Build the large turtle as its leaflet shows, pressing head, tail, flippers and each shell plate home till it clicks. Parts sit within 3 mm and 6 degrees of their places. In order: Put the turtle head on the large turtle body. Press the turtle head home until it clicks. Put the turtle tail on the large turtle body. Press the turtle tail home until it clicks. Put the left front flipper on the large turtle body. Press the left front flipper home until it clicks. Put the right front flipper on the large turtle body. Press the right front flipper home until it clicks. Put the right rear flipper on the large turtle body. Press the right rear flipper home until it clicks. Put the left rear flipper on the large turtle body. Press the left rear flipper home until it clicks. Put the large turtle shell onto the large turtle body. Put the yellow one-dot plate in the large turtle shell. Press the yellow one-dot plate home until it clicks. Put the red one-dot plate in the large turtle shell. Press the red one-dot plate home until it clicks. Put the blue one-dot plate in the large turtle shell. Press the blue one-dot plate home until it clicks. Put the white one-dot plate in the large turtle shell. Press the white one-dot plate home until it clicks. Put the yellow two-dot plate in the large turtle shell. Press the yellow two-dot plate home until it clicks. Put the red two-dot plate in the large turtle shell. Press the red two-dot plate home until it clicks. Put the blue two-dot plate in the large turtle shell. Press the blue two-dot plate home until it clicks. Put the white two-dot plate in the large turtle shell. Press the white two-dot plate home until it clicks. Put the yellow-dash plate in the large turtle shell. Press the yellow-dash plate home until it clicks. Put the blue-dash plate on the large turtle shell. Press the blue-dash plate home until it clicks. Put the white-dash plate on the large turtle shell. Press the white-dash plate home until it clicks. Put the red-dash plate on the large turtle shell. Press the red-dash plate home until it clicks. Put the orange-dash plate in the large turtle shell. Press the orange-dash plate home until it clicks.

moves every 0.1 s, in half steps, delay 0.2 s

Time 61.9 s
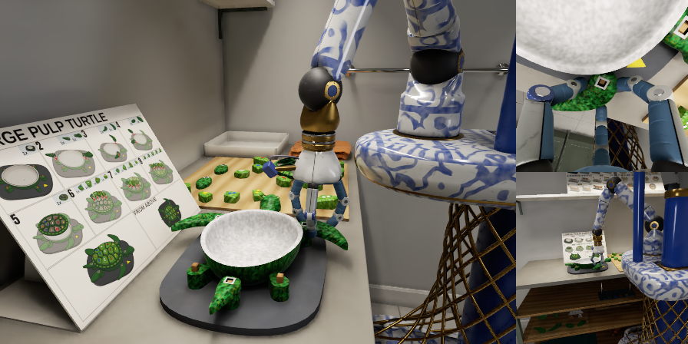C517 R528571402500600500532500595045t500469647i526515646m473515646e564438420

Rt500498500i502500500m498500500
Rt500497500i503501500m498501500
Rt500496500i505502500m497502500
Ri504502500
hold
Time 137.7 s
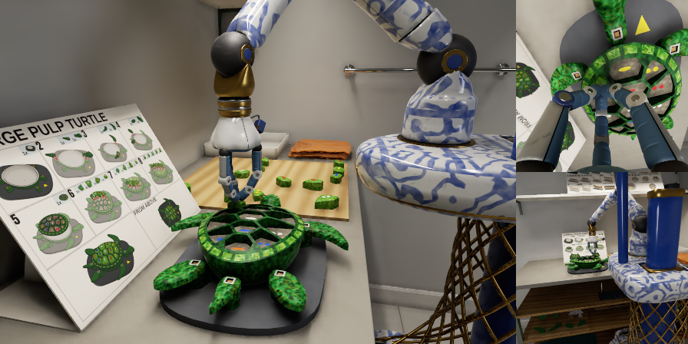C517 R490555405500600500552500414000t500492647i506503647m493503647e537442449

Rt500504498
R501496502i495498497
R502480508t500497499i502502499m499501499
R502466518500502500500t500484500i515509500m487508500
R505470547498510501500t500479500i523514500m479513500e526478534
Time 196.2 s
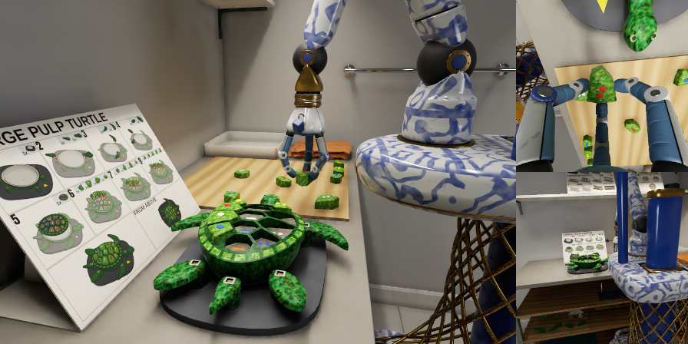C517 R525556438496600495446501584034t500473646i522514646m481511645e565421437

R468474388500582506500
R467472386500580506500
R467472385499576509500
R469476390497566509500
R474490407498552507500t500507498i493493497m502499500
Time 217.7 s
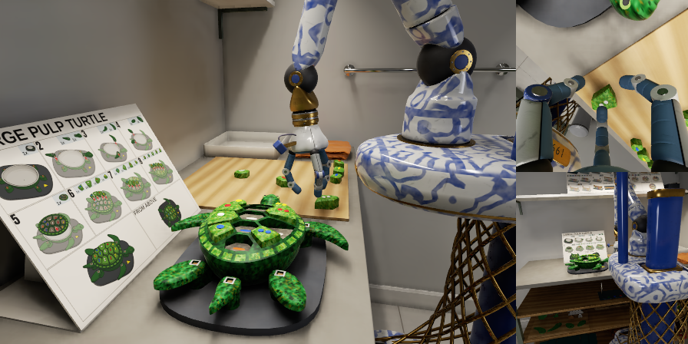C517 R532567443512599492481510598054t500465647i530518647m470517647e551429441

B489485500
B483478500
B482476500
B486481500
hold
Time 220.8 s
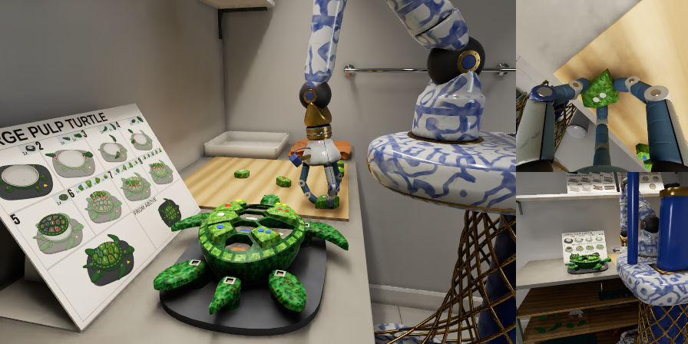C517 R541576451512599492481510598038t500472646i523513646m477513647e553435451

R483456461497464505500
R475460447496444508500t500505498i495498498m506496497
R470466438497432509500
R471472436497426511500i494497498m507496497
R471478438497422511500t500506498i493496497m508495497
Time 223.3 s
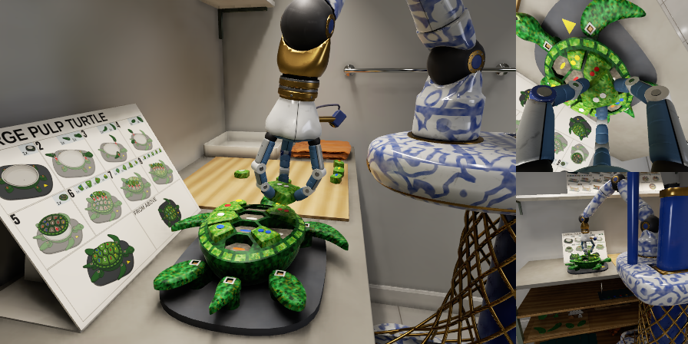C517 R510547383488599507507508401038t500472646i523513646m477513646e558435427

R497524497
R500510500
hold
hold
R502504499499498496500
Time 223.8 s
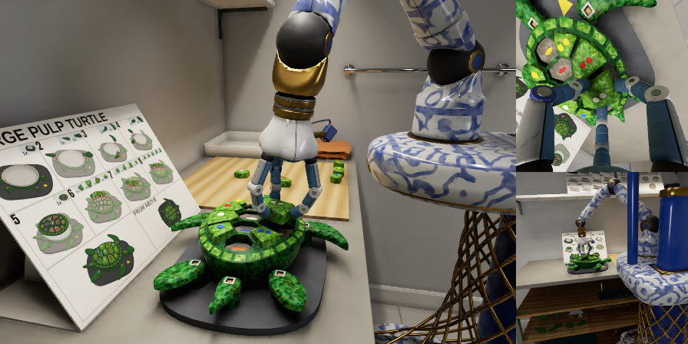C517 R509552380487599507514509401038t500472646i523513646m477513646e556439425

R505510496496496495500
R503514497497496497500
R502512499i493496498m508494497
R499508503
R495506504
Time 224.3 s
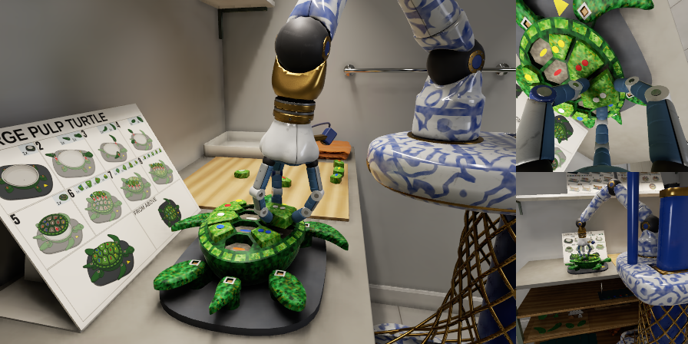C517 R510554379489599505517507402038t500472646i523513646m477514646e554440425

hold
hold
hold
Rt500503499i496498499m504497499
Rt500501500i499500500m501500500
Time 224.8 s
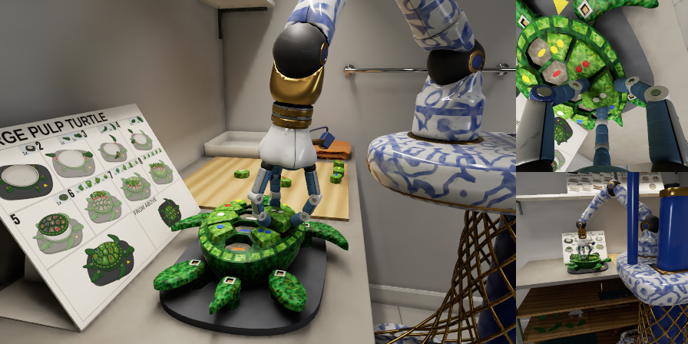C517 R509556380489599505517507402039t500472646i523513646m477514646e553440425

Rt500499500i501500500m499500500
Rt500498500i502501500m499501500
Rt500497500i502501500m498501500
Rt500497500i502501500m498501500
Rt500497500i502501500
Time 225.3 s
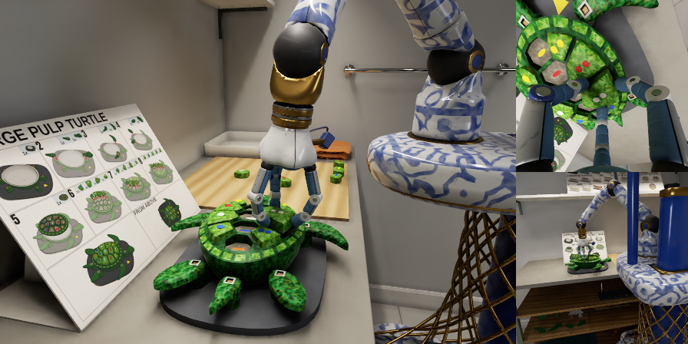C517 R509556380489599505517507402043t500470646i525514647m475515647e553440425

hold
Rt500499500
hold
R500494500
R500486500
R500484500t500501500i501501500m499500500
hold
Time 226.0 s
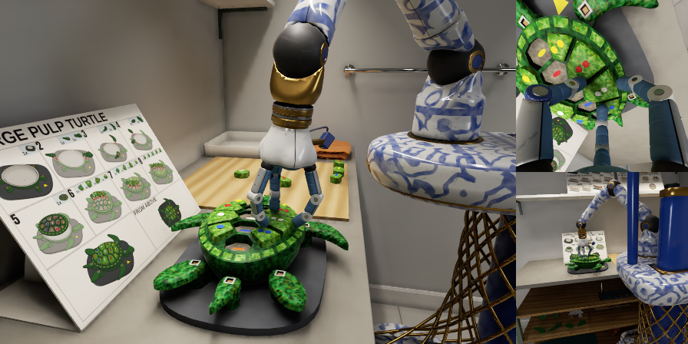C517 R509555380489599505517507402047t500467646i527515647m473516647e554440426

Rt500500501m499501500
Rt500499500m499501500
hold
R500494500499500498500t500506500i496497500m505497500
R498488501499500496500t500505500m505497500
R498488501498500494500t500505500i496497500
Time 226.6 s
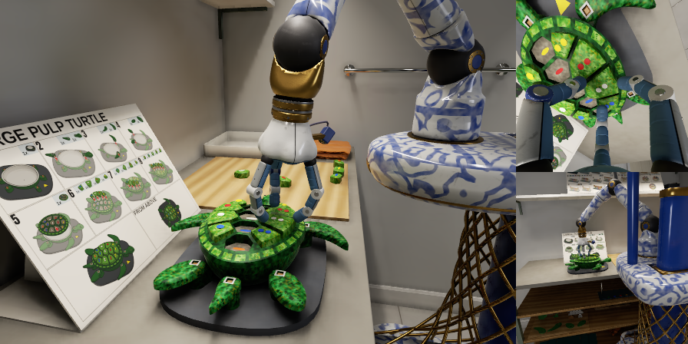C517 R509553380489599505517507402049t500467646i528516647m472516647e554439426

R498494501496500493500t500505500i495497500m505497500
R498500501496500493500t500505500i495498500m505497500
R499502503496500495500t500505500i495498500m505497500
R499502503498500494500t500505500i495497500m505497500
R498502501498500492500t500505500i495497500m505497500
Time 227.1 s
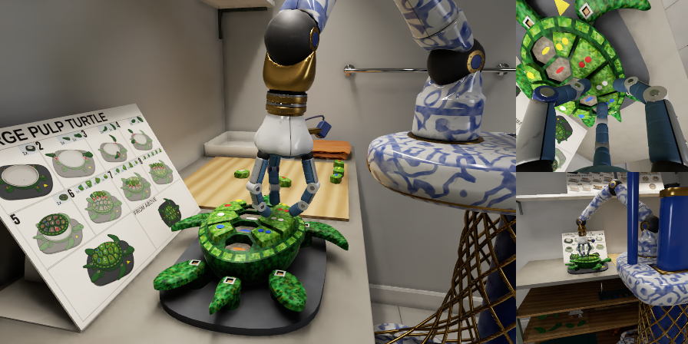C517 R509552380494600503517504401032t500476647i521512647m480512647e552440429

R498504501496500493500t500505500i495497500m505497500
R498504501496500495500t500505500i495497500m505497500
R499502503499500496500t500505500i495497500m505497500
R498502501t500505500i495497500m505497500
R500504500t500505500i495497500m505497500
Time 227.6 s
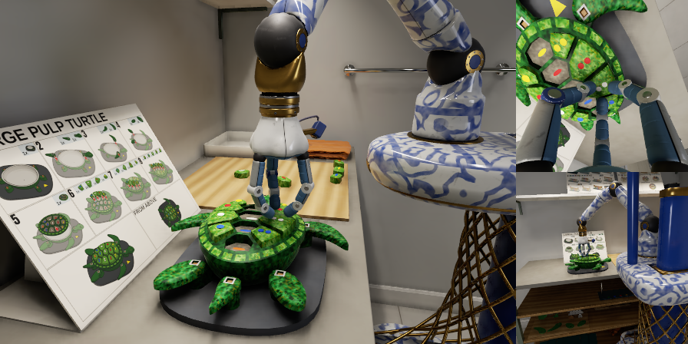C517 R508552380500600500517500401017t500483647i514508647m486508647e550442431

Rt500505500i495497500m505497500
R500502500t500505500i495497499m506497499
R500502500t500505500i495497499m505497499
R500508500t500505500i495497499
R502516499t500503499i496498498m504497498
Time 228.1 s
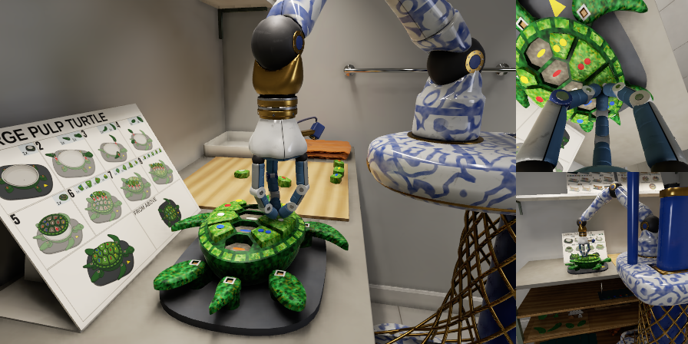C517 R508553380500600500517500401002t500491647i508504647m493504647e549442430

R500524500t500504498i494497497m507496497
R500530500t500514492i482490488m518489488
R500532500t500523485i472484477m529483476
Rt500527481i467481469m533481469
R503518501i468482470m533481470
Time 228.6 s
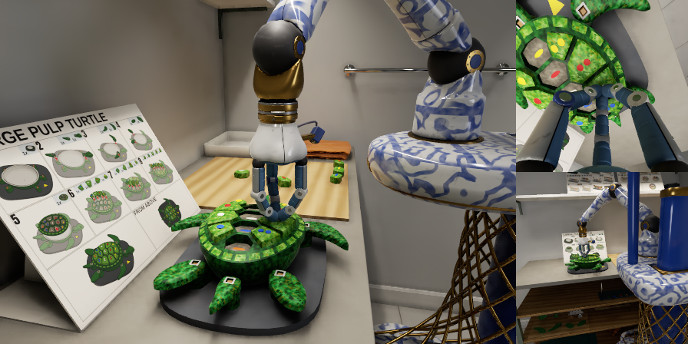C517 R508555380499600500517500401000t500493646i506503647m494503646e549443430

R503496501m532481471
R503486501t500525483
R501486502
Rm532481470
hold
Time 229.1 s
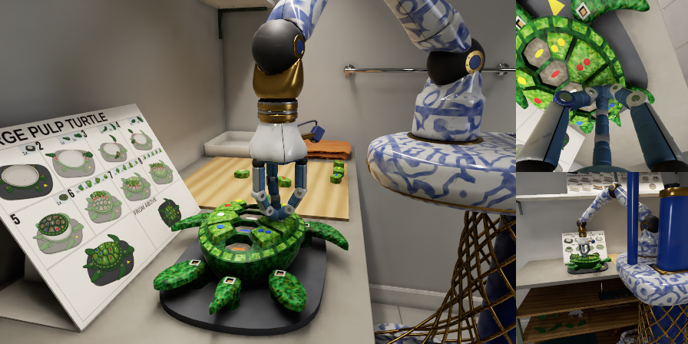C517 R508554380500600501517501401000t500494645i505503646m495503646e550442430

hold
R502480508t500521485i472484475m528483475
R507464521t500503495i490495490m510494490
R516466549500504500500t500482500i514508499m486508499
R523484579500506500500t500475501i523514501m476514501
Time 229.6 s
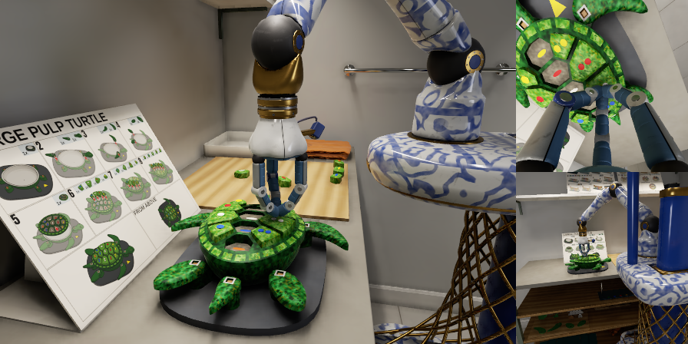C517 R508551381500600500517500401000t500494646i505503646m495503646e551440432

R529500604500510500500
R534510617500512500500t500487501
R537516620502514499500m494504500
R537518622502516499500i502501500
R541516619502516499500
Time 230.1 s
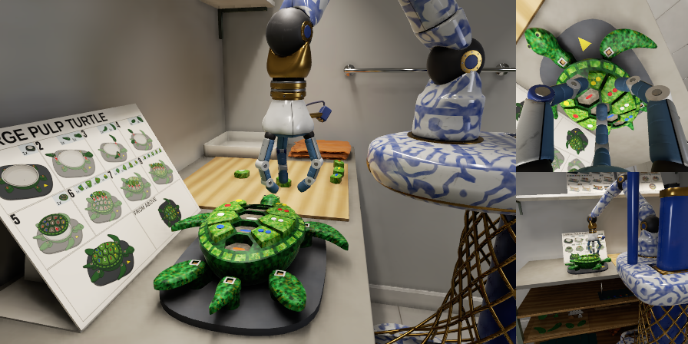C517 R514549401499600500511500401045t500469646i526515647m473515647e558431443

R544516622502518499500
R545516620502518499500
R546516617502518499500
R548516617501518502500
R550516616501520502500
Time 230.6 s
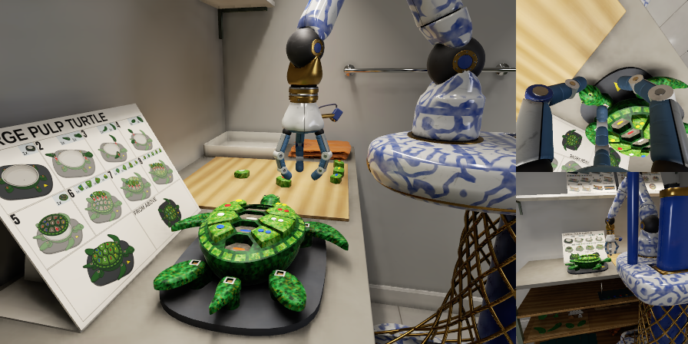C517 R525554436499600501494501400049t500468646i528516647m472516646e569424457

R552516616502520499500
R553518613502518499500
R555518612503518501500
R557516612503518501500
R557514612502518499500
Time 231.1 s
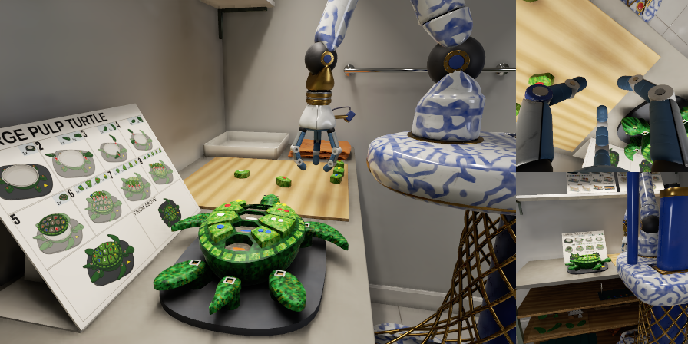C517 R538558467498600501477500403049t500468646i528516647m472516646e575422469

R560516613502516499500
R561516611503516501500
R562516608503514501500
R561516604502512499500
R556520595502510499500
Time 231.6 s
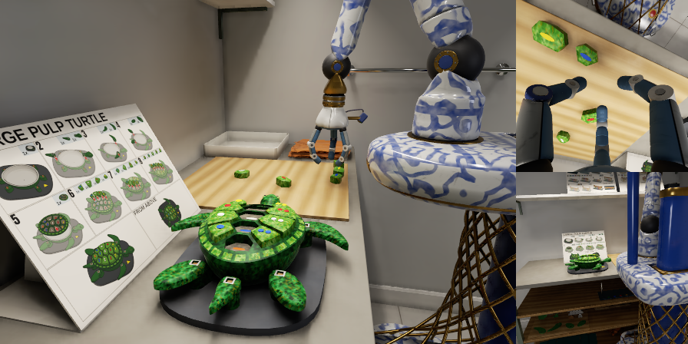C517 R554563496497600502462501407049t500468646i528516647m472516646e583424485

R539524569502508499500
R522528541
R508520518
hold
hold
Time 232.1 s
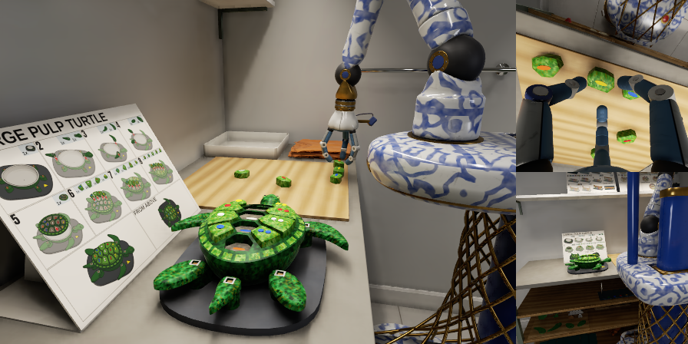C517 R564569515497600502456501410049t500468646i528516647m472516646e587430497

hold
hold
hold
R500516500
R501530502
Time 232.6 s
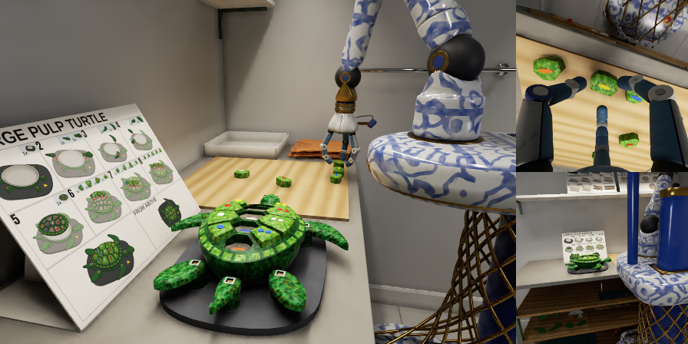C517 R564569515497600503457502410049t500468646i528516647m472516646e587430497

R499536503
R501528502
R500516500
hold
hold
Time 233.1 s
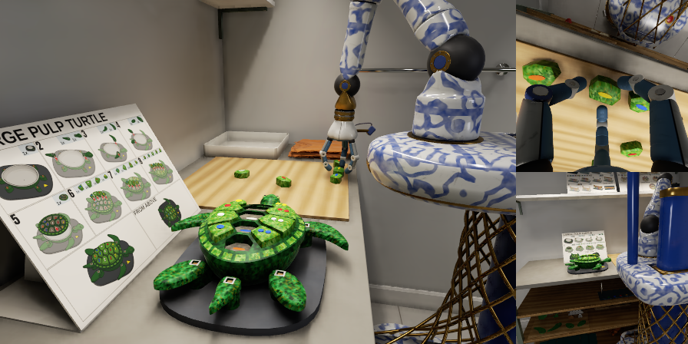C517 R564576515497600503457501410049t500468646i528516647m472516646e581435501

R500500500
Rt500502500i497499500m502499500
Rt500508500i492496500m507496500
Rt500504500i497499499m503498500
Rt500504499i494496498m506497498
Rt500501500i498499500m501499500
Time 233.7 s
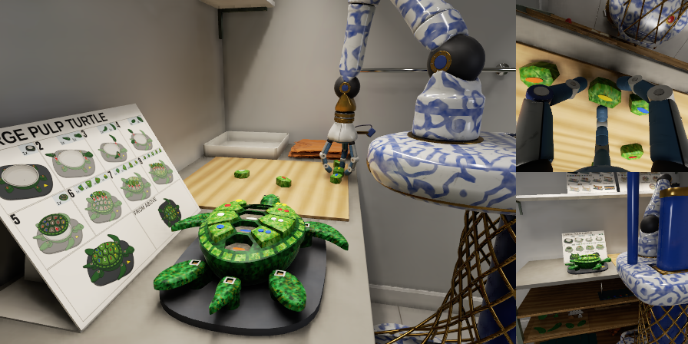C517 R564577515497600503457502410045t500470646i526515647m473515646e580435501

Rt500504500i497498500m503498500
Rt500503501i502501501m498501501
Rt500499500i499500500m499500500
Rt500502499i495497498m504498498
Rt500506497i489494496m510494496
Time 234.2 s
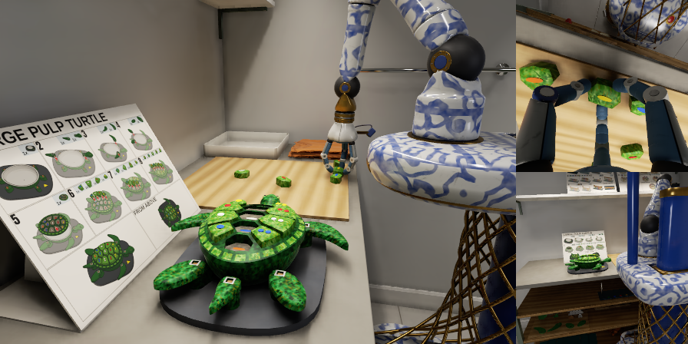C517 R564577515497600503457502410036t500475647i523513647m476514647e580435501

R500496500t500507498m510495497
R499476496i492496497
R496452493
R487442479500492500500t500502500i495499499m506497499
R477446461498482501500t500501500i498500500m503498499
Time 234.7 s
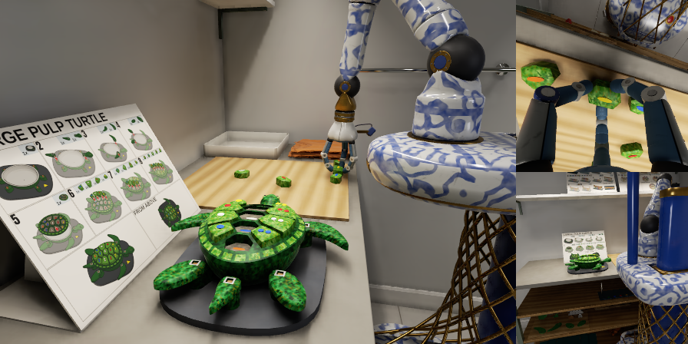C517 R564573515497600503456502410027t500479645i518509645m479512646e584431498

R463460438498474501500t500501500i498499500m502499500
R451470419500468500500t500497501i504502502m497502502
R448480416499466498500t500501500i499500500m501499500
R468490447497478499500t500498501i505503502m497502502
R491498484t500501500i499499500m501499500
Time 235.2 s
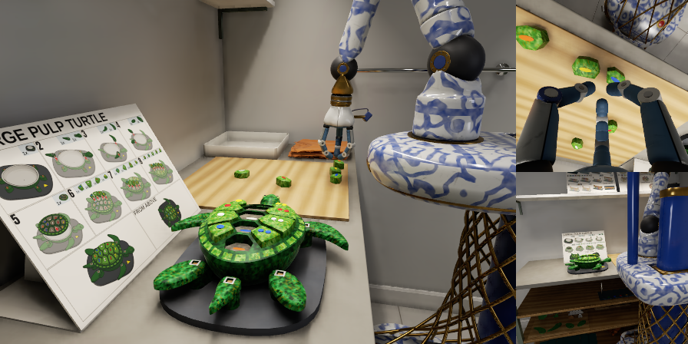C517 R555562500497600503475502403021t500480645i515508645m484509645e585424485

Rt500504499i495497498m505497498
Rt500499501i502501501m498501501
hold
R502500508500506500500t500491501i510506502m491505502
R508502518500516500500t500487501i513507501m488507501
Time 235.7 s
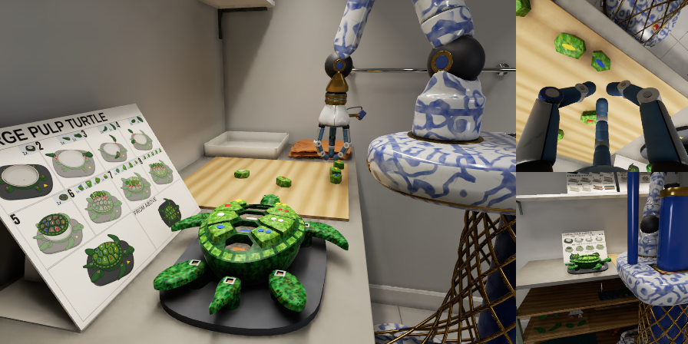C517 R553561496497600502482501402019t500481645i514508645m485509645e585424485

R512504530499528498500t500483500i515509500m485509500
R515504539497540499500t500482500i517510500m483510500
R515504541497548499500t500486500i513508500
R515504541499548498500m492505500
R514504542499548498500m496502500
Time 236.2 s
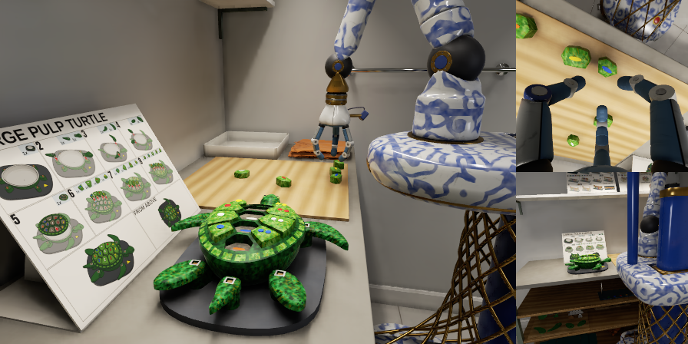C517 R555562503498600501459500409062t500460647i533519646m467519647e586425489

R514506542499548498500
R514504537499542498500
R512504532499532498500
R509502522499518498500
R505502509500508500500
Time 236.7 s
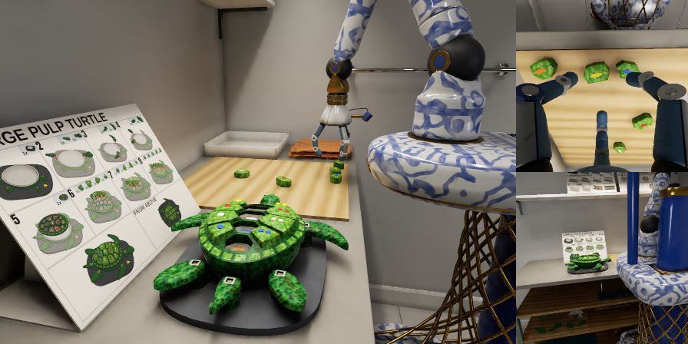C517 R559563513500600500426500432074t500455647i539522646m461522647e587427493

R501500502
hold
hold
R500480500t500506500i495497500m505497500
R502468499500496500500t500511500i491494500m510494500
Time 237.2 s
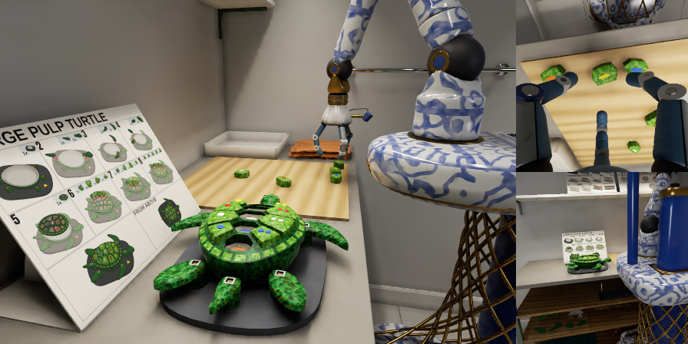C517 R560564515500600500423500437074t500455647i539522646m461522647e587427493

R504482499500482500500t500512500i490494500m510494500
R504510499501464502500t500503499i496498499m504498499
R502522499501444502500t500506498i492495498m508495498
R504520499503430503500t500502500i498499500m502499500
R504518499503422503500t500504500i497498500m504498500
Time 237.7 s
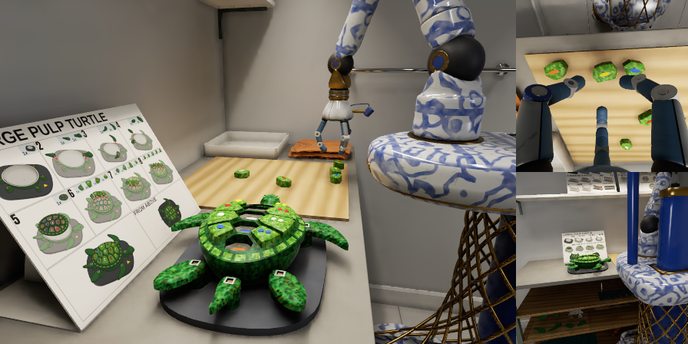C517 R560562515499600500435500424054t500465646i530517646m470517646e590426493

R502520499503424503500t500499501i501501501m499501501
R502528499503448503500t500501500i498499500m502499500
R502532499503476501500t500499501i500500501m499501501
R502522499500492500500
R500508500
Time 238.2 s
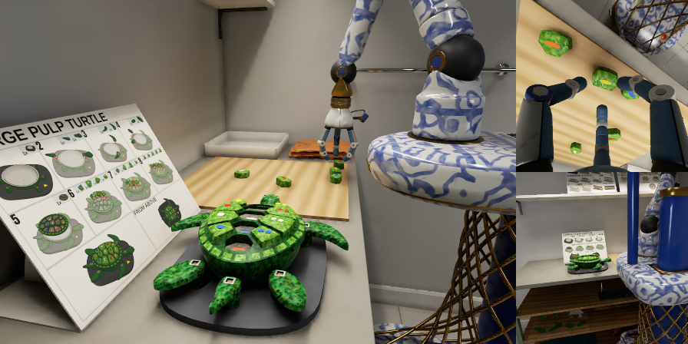C517 R561568515496600502486501401047t500468646i527516646m473515646e589430499

Rm499500500
hold
R500502500
R500516500
R500528500
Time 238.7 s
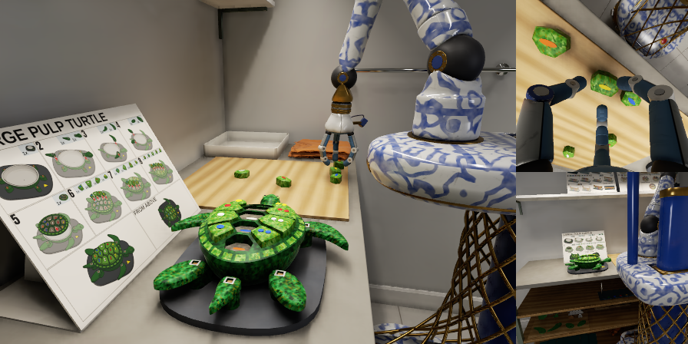C517 R561570515496600502488501401048t500467647i527516647m472516647e588431500

R500532500
R500526500
R502516499
hold
hold
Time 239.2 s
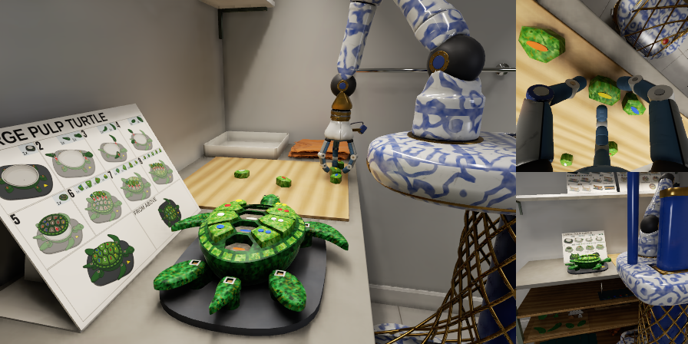C517 R561576515496600501488501401048t500467647i527516647m472516647e582436503

hold
Rt500504500i497499500m503499500
Rt500510500i492496500m508496500
Rt500503499i497499499m503499499
Rt500506498i493496498m508495498
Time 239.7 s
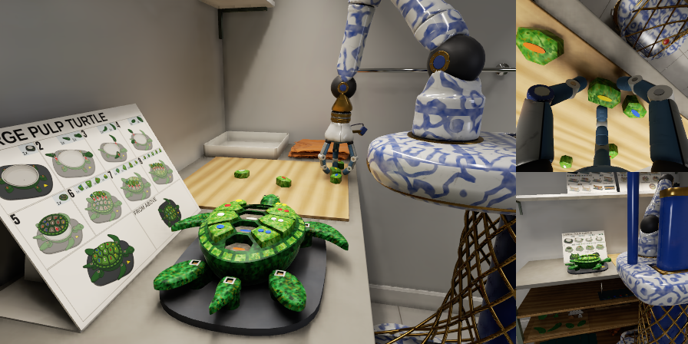C517 R561577515496600502488501401043t500471647i525515647m474515647e582436502

Rt500504500i497498500m503498500
Rt500504500i501500500m499500500
Rt500500499i498499500m502499500
Rt500502498i493497497m507496497
R500496500t500503498i492496497m509495497
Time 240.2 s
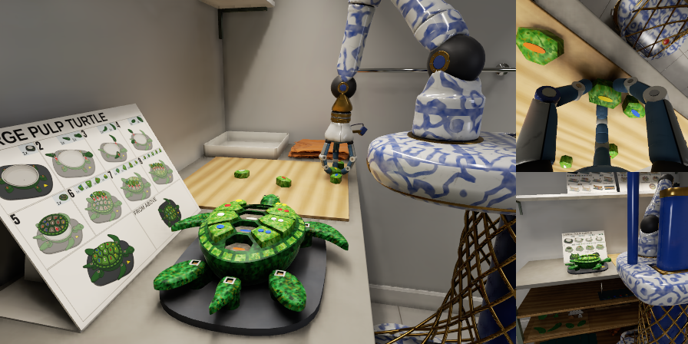C517 R561577515496600502488501401035t500476646i523513646m477513647e582436502

R497474497t500505499i492496497
R496452493
R489444478500494500500
R479448463500486500500
R464460442500480500500
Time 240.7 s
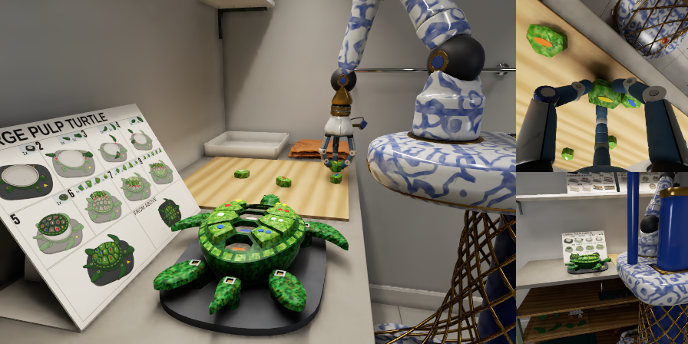C517 R560569513496600502489501401032t500477646i521511646m478512646e588430498

R454468424500476500500
R445478407500468500500
R440482393499462498500
R437484390497458499500
R436484388497456499500
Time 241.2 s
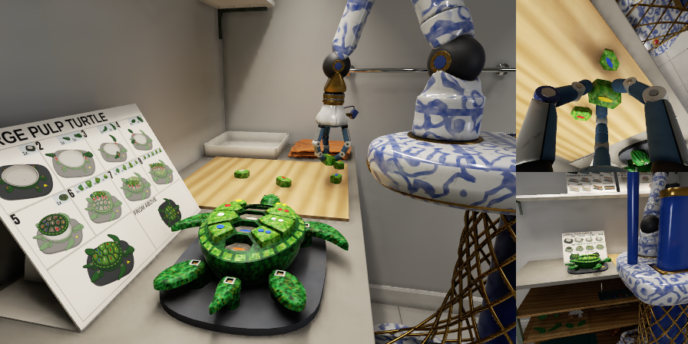C517 R548561492497600502515503401032t500477646i521511646m478512646e584424485

R435486389498454501500
R435486389498454501500
R435486391498452501500
R435484391498452501500
R435484389498452501500
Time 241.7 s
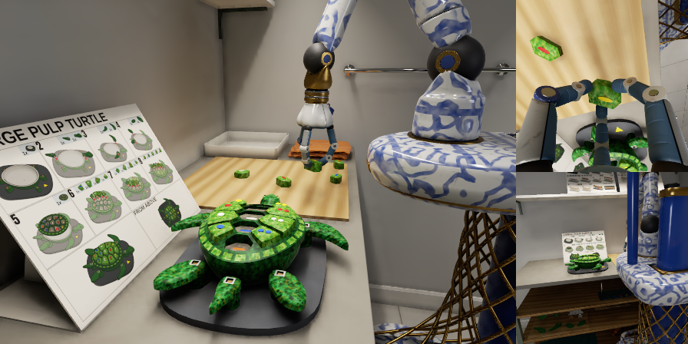C517 R532556462497600500553502415032t500477646i521511646m478512646e574424475

R434484387496454501500
R435484389496454501500
R435484391498458501500
R435486391498460501500
R435486389499462503500
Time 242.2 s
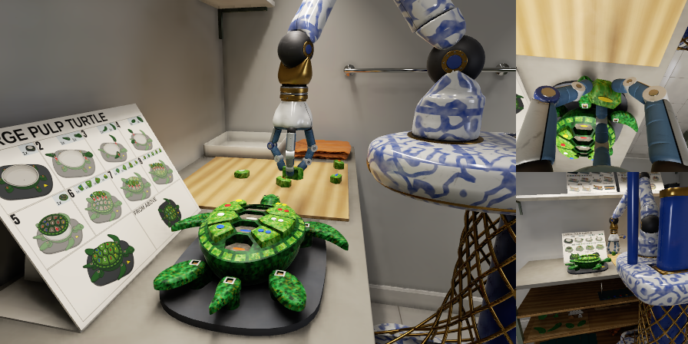C517 R515552433498600498583501444032t500477646i521511646m478512646e561431469

R440488398499468503500
R447494408499476503500
R465510436498486501500
R479522463
R491518486
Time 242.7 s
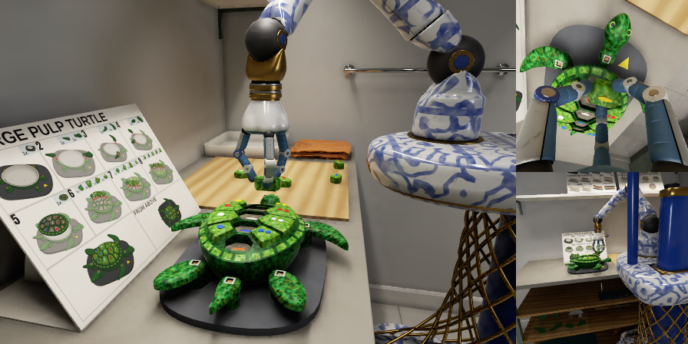C517 R502550409498600497594501466032t500477646i521511646m478512646e549439461

R497506497
hold
hold
R499508504500506500500t500505498i493498498
R500514506502512499500
R500514506502510499500
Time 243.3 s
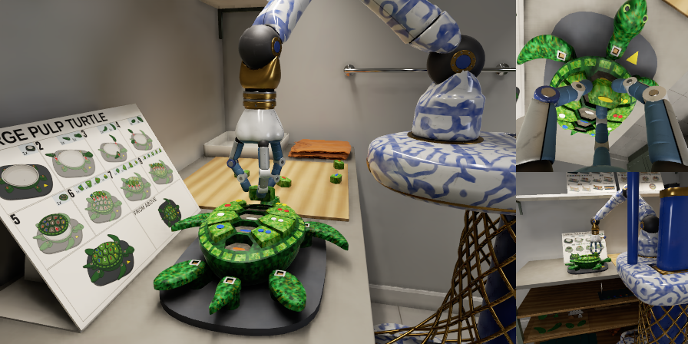C517 R501553406498600497594501466032t500477646i521512646m478512646e545443458

R501510502
R500508500
R499506498
R499506498
R499506498
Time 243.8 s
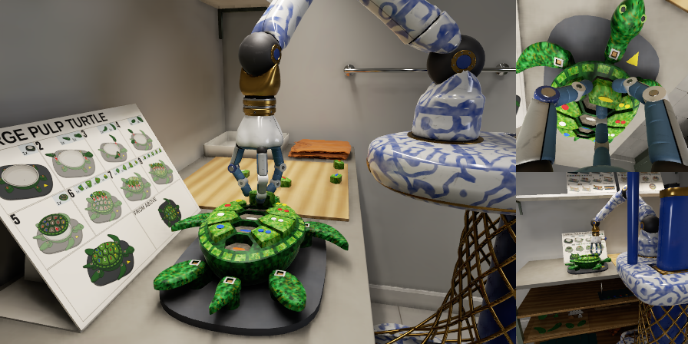C517 R500556407498600498592501461032t500477646i521512646m478512646e544445457

hold
R500500500
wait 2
Rt500502499i496499499m504498499
Rt500499500i499500500m501500500
Ri501500500m499500500
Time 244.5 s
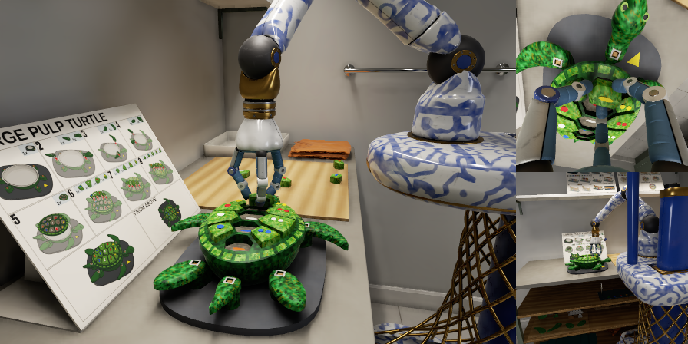C517 R500557407498600498592501461032t500477646i521512646m478512646e544445457

Rt500498500i502501500m499501500
Rt500498500i502501500m498501500
Rt500497500i502502500m498502500
Ri502502500
Rt500497501m498501500
